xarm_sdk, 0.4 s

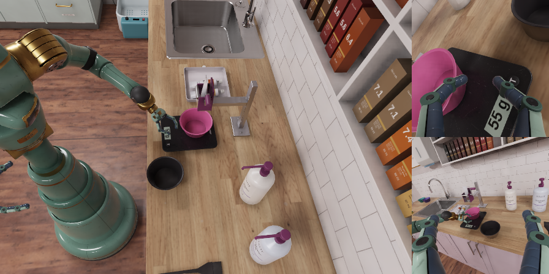R 318 -92 407, 30 95 -8, 93 -31 -18, 83, tips 0 -50 96, 0 49 97. L 308 370 84, 80 8 -60, -25 -85 -46, 26, tips 0 18 96, 0 -18 97. Camera 713 -43 961, -28 46 -84, 77 63 9
right.set_servo_cartesian([318.0, -92.3, 406.7, -113.1, -78.4, 5.1])
right.set_gripper_position(850)
right.move_thumb(0.0, -49.5, 96.4)
right.move_index(0.0, 49.0, 96.9)
left.set_servo_cartesian([308.4, 369.7, 84.1, -142.5, -41.3, -43.3])
left.set_gripper_position(265)
left.move_thumb(0.0, 18.4, 96.4)
left.move_index(0.0, -18.4, 96.5)

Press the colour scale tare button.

right.set_servo_cartesian([318.5, -91.9, 406.7, -113.1, -78.5, 5.0])
left.set_servo_cartesian([318.0, 357.2, 45.0, -155.8, -41.9, -31.7])
left.move_index(0.0, -18.1, 96.5)
